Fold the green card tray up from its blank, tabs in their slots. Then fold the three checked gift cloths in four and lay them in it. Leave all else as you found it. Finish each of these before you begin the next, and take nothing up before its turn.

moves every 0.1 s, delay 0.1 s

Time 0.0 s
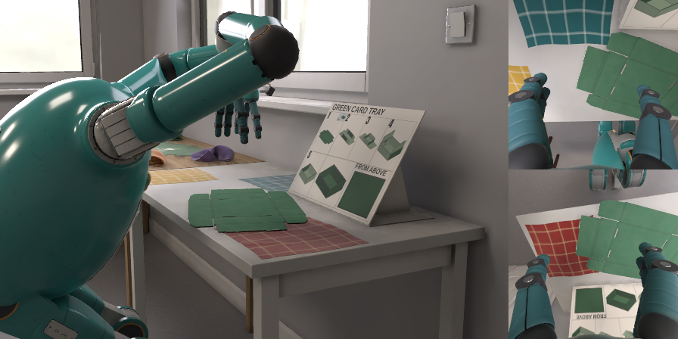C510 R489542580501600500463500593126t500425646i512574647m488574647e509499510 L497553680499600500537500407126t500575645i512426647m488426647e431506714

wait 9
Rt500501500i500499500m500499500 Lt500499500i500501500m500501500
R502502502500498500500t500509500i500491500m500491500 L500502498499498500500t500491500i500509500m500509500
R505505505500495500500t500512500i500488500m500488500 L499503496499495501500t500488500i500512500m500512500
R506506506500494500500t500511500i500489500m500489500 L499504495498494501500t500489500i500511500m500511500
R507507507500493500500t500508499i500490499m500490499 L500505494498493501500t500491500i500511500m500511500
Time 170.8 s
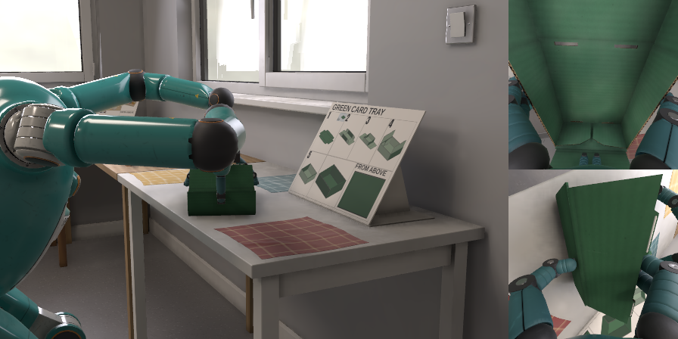C510 R480580610497579561495439579044t500469629i512531631m488530630e483539501 L477587647499599486600502505126t500596631i512405633m488407634e413518691

R500498491507500501500 Lt500497502
R501498486506500500500t500500501 Lt500498502i500502501
R502498480505500500500 Lt500498501i500501501m500502501
R502496478504500500500 Lt500499501
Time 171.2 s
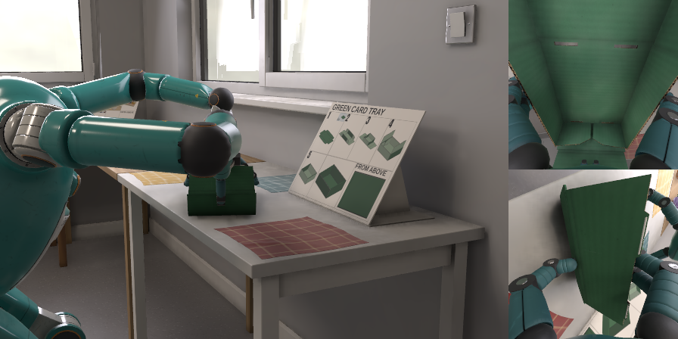C510 R480579606496573568496432573044t500469630i512531631m488530630e480540493 L477587647499599486600502505126t500596631i512405633m488407634e413518691

R501489482t500499500 Lm500501501
R501482488 Lt500499501i500501501
R501477492 Lm500501501
R501476494
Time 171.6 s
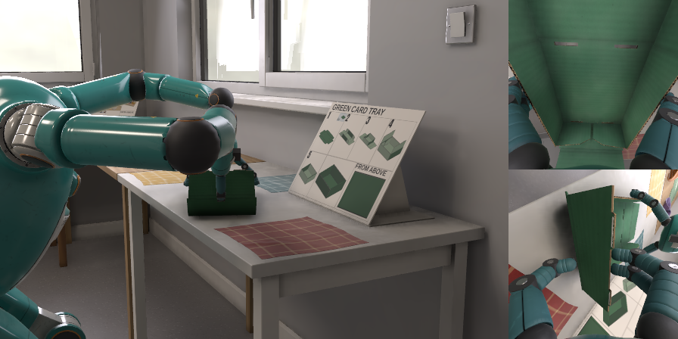C510 R481573599496571570496430571045t500468630i512531631m488530630e476537484 L477587647499599486600502505126t500597631i512404633m488407634e413518691

R501483492 Lt500498501m500502501
R501492489 Li500502501
R501499483 Lt500497502
R501503479 Li500503501m500503502
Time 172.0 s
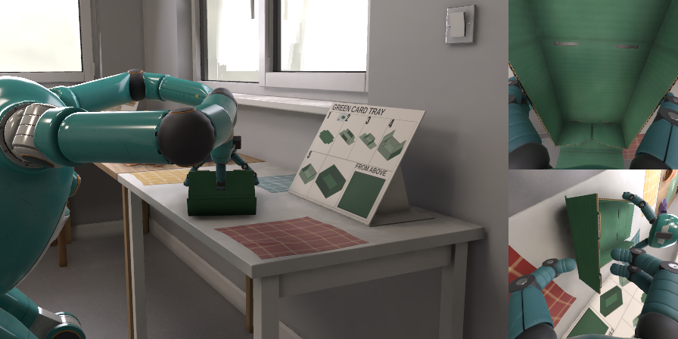C510 R481567595496571570496430571045t500468630i512531631m488530630e474533481 L477587647499599486600502505126t500596630i512405633m488407634e413518691

R501506482 Lt500497502
R501510489
R501514495e497500496 Lt500498502i500500501
R500518497e498501497 Lt500498501i500499499
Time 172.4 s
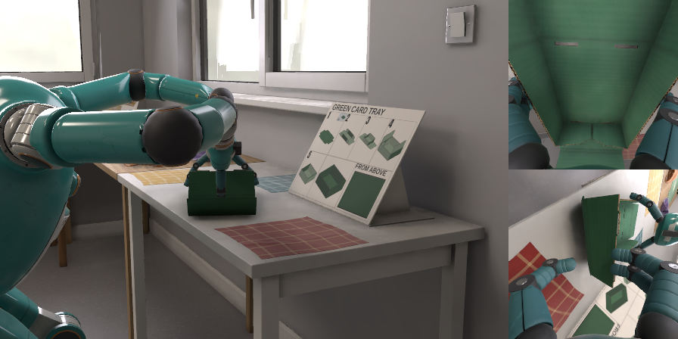C510 R481570588496571570496430571045t500468630i512531631m488530630e470532474 L477587647499599486600502505126t500596631i512406634m488407634e413518691

R500516500 Lt500499501m500502501
R500514502 Li500501500
R500513504 Lt500498502
R500511505 Lt500498502
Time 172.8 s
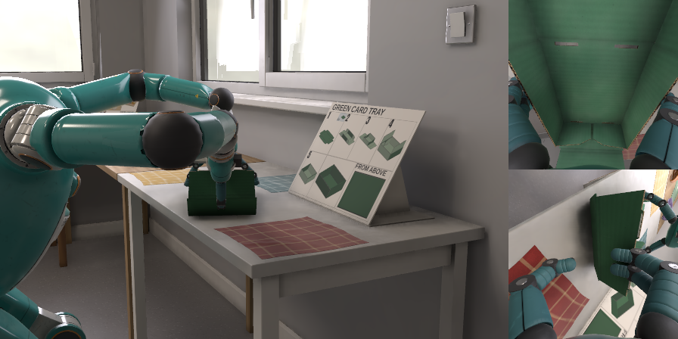C510 R481577588496571570496430571045t500468630i512531631m488530630e470533474 L477587647499599486600502505126t500597630i512406634m488408634e413518691

R499506504 Li500499499m500501501
Lt500498501
R500500500
Lm500501500
Lt500499501
Lt500498502m500502501
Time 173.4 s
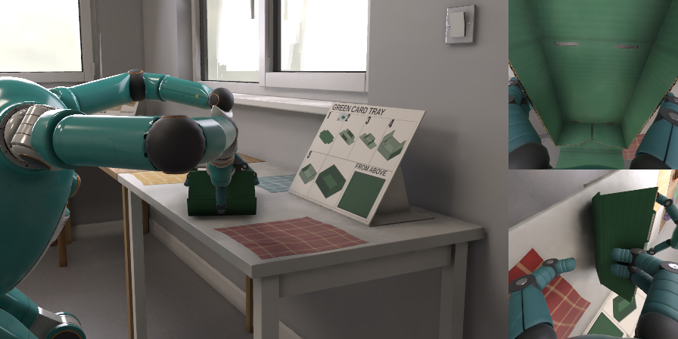C510 R481579590496571570496430571045t500468630i512531631m488530630e471535475 L477587647499599486600502505126t500597630i512406634m488408634e413518691

R500499503 Lm500501501
R500499508
R500499513 Lt500498501
R499500515 Lm500500501
R499500517
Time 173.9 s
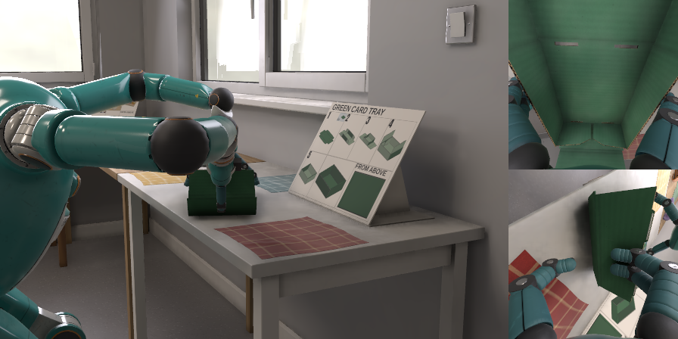C510 R481579593496571570496430571045t500468630i512530631m488530630e472536478 L477587647499599486600502505126t500597630i512406634m488407634e413518691

R499499519501500500500 Lt500499501
R499499521 Lt500497503i500499500m500504502
R498500522 Lt500496503
R498501522499500500500 Li500500501
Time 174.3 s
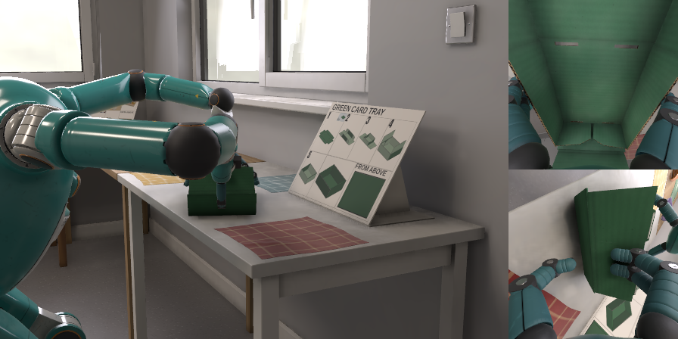C510 R481578601496570571496429570045t500468630i512530630m488530630e477539485 L477587647498599486600502505126t500597630i512406633m488407635e413518691

R498501522497500500500 Li500502501m500502501
R499501519495500500500 Lt500497502
R500503512493500500500e508495522
R499504506492500500500 Lm500503502
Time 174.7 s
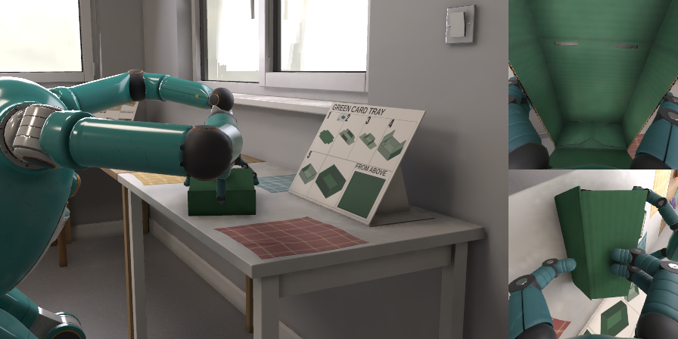C510 R480579610496573568496432573045t500468630i512530630m488530630e481541496 L477587647499599486600502505126t500596631i512405633m488407634e413518691

R499503504492500499500i500501501m500501501
R500503503491500499500 Lt500498502
R500503502491500499500 Lm500502501
R500503501492500500500 Lt500498501i500500501
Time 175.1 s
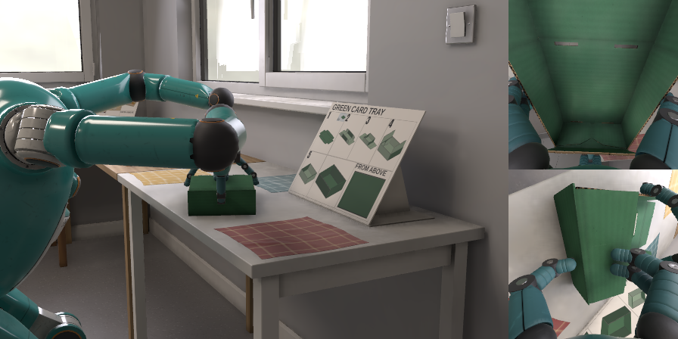C510 R480580612497581559495441581045t500468630i512530631m488530630e483539503 L477587647499599486600502505126t500596631i512406633m488407635e413518691

R500503501493500500500 Lt500498501i500499500
R500503501493499499500 Lt500499501m500501501
R500503501493499499500 Lt500498502i500502501
R500503501494500500500 Lt500497503i500503502m500502502
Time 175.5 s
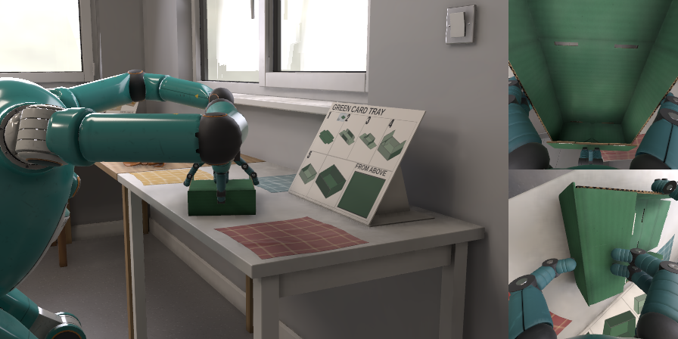C510 R480581612497587549495450587045t500468630i512531631m488531631e484537508 L477587647499599486600502505126t500596630i512404633m488407634e413518691

R500503501495500500500 Lt500496503m500503502
R500502501496500500500 Li500502501
R500502501 Lt500498501i500501500
Lm500502501
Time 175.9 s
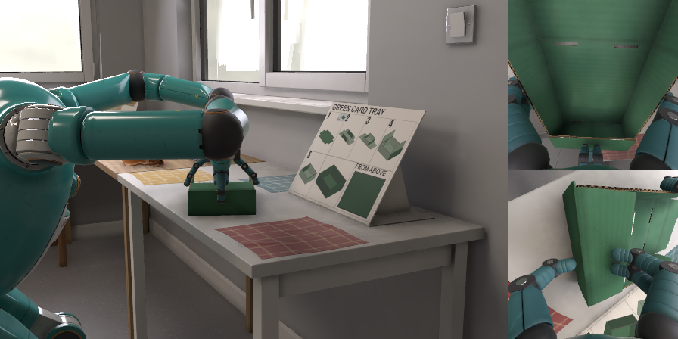C510 R480582612497590543494457590045t500468630i512531631m488530630e485535512 L477587647499599486600502505126t500596631i512405633m488407635e413518691

Lt500499501
Ri500501500 Li500499500m500501501
Ri500501500
Ri500501500 Lm500501500
R499502501499500500500i500499500 Li500501500
R499503501497500500500i500499500 Lt500497502i500502501m500502501
R499504501494500500500 Lt500498501
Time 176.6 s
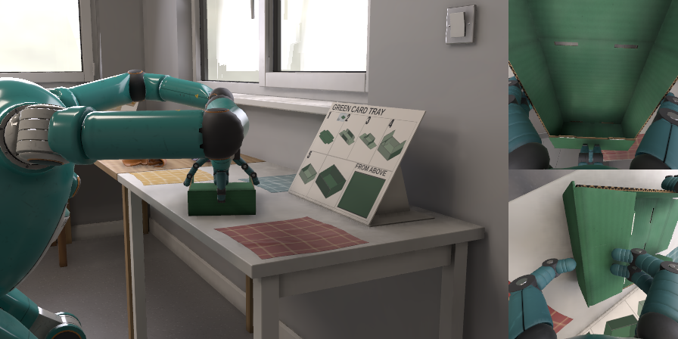C510 R480582612498591542494458590045t500468630i512531631m488530630e485535513 L477587647499599486600502505126t500597630i512404633m488407634e413518691

R499505501493500500500 Lm500501501
R499506502492500500500m500501502 Lt500499501
R499506502492500500500
R499507501491500500500 Lt500498502
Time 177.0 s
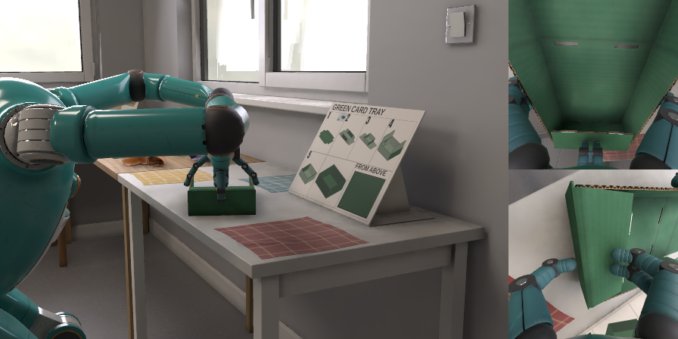C510 R480583612498594534495466594045t500468630i512530630m488530630e485534518 L477587647499599486600502505126t500597630i512405633m488407634e413518691

R499507501490500499500
R499506501490500499500 Lt500498501
R500506501490500500500m500501501
R500506501491500500500m500501501 Li500501500m500501501
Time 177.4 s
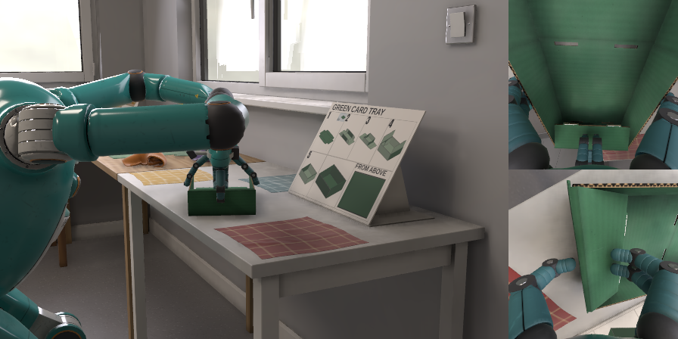C510 R480585612499598522494478597045t500468630i512530630m488531631e485533525 L477587647499599486600502505126t500597630i512405633m488407634e413518691

R500507501491500500500
R500506500491500499500 Lt500497503i500501501m500503502
R500505500492500499500 Lt500496503m500504502
R500505500493500500500e498496513
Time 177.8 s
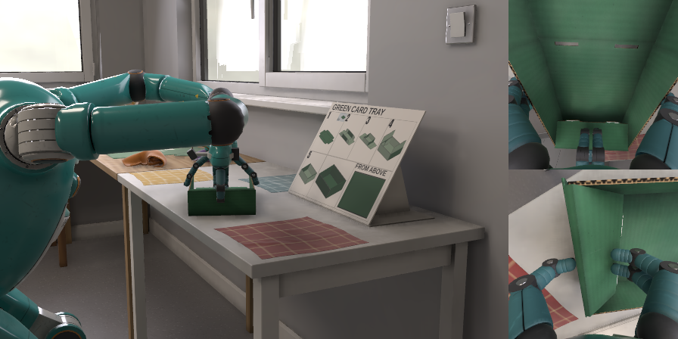C510 R480587612500600509495491599045t500468630i512530630m488531631e485531533 L477587647499599486600502505126t500597630i512406634m488407634e413518691

R500505500494500500500i500501501 Lt500497502m500502501
R500503500495500500500 Lt500498501
Rm500499500 Lm500501501
Lt500499501i500501500
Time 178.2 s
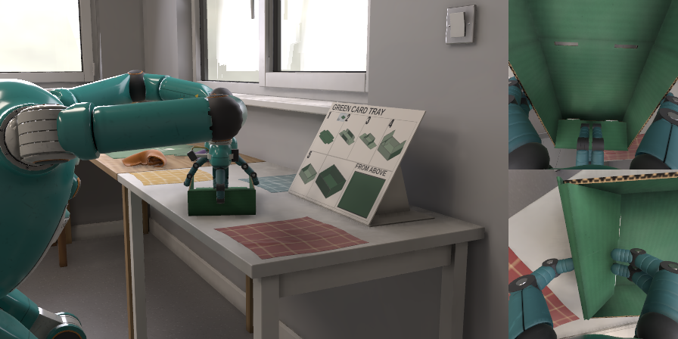C510 R480588612500600500495500600046t500468630i512531631m488532631e484530538 L477587647499599486600502505126t500596631i512405633m488407634e413519691

Lt500497502i500501501m500502502
Lt500497503i500502501m500504502
R500502499t500510500m500501500 Lt500496503i500501501
R501503498t500504499i500498499m500499500 Li500502501
R501504497t500504498i500497499m500498499 Lt500497502m500502502
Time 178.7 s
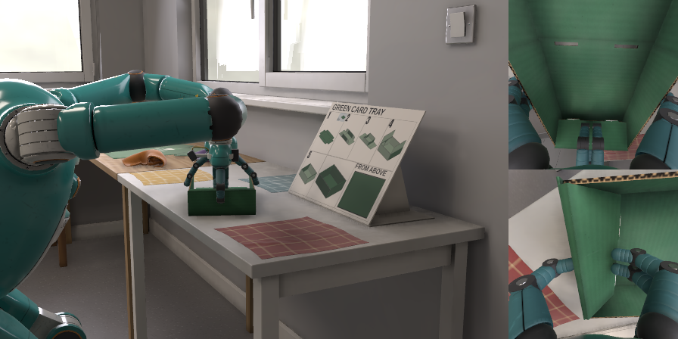C510 R480588612500600500495500600045t500470630i512531631m488532631e484530538 L477587647499599486600502505126t500596631i512405633m488408634e413519691

R501504497i500496499m500497499 Lt500498502i500501501
R501504496t500501499 Lt500499501
R501504496 Li500499500m500502501
R501504496m500498499 Lm500501501
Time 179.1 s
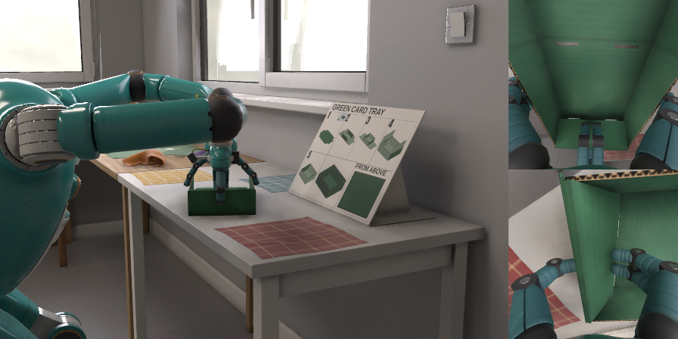C510 R480589611500600500495500600040t500474628i512530630m488531631e484531537 L477587647499599486600502505126t500597631i512405633m488407634e413519691

R501503497 Li500501500m500502501
R500502498i500497499 Li500502501
Ri500497500 Lt500497502i500503501m500503502
Rt500501500 Li500501501
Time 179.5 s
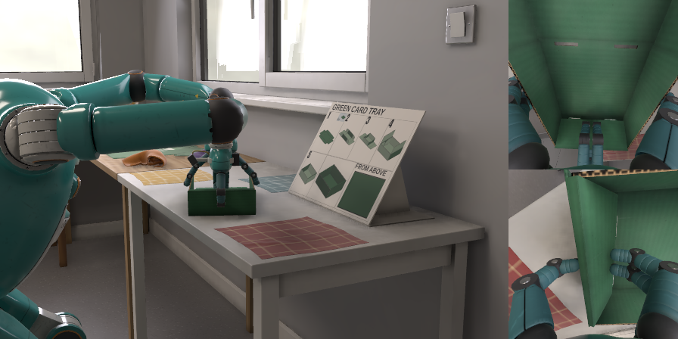C510 R480590610500600500495500600038t500474628i512529630m488530630e484531536 L477587647499599486600502505126t500597630i512405633m488407634e413519691

R500500500 L500500500t500498501
Rm500499500 Li500499500m500502501
Ri500497499 Li500501500
Rm500499500 Lt500497502i500502501m500503502
Lt500496503
Rm500499500 Lm500504502
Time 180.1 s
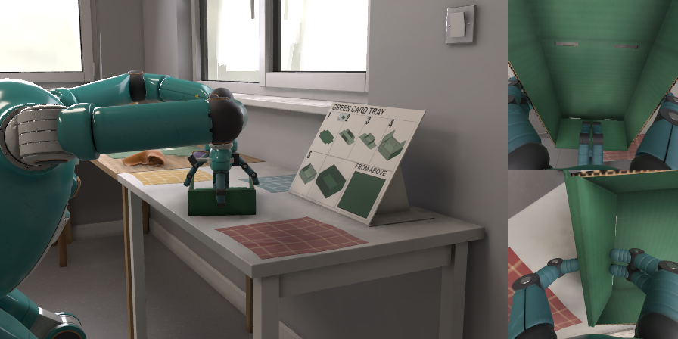C510 R480590610500600500495500600036t500475628i512528630m488529630e484531536 L477587647499599486600502505126t500596631i512405633m488408634e413519691

Rt500501500
Lt500497502
Ri500497500m500499500 Lt500498502m500502502
Lt500499501
Li500500501m500501501
Rm500499500 Li500499500
Ri500497499 Li500501500m500502501
Rm500499500 Lt500497502i500502501
Li500503501m500503502
Li500501501
Rt500501500m500499500
hold
Lt500498501i500501500
Ri500497499 Lt500498502i500501501
Rm500498500 Lt500497502i500502501m500503502
Lm500504503
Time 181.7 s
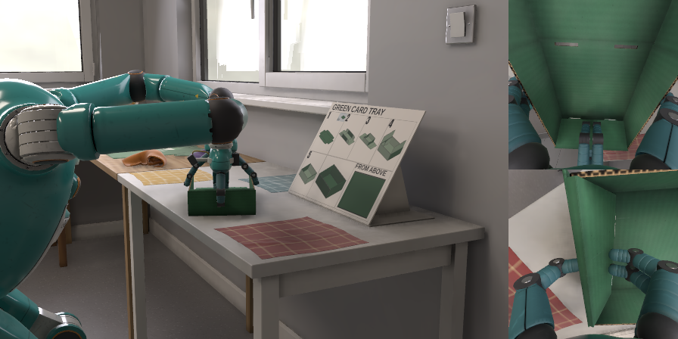C510 R480590610500600500495500600034t500477628i512528630m488528630e484531536 L477587647499599486600502505126t500596631i512405633m488407634e413519691

Ri500497500 Lt500497502m500503502
Ri500497500 Li500501500
Lm500504502
hold
